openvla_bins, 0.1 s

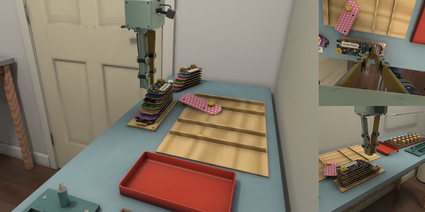R -39 -87 790, 0 91 42, -33 39 -86, 26. Camera 1302, 1 -91 -41

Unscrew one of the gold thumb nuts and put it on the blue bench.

125 134 115 127 155 140 25
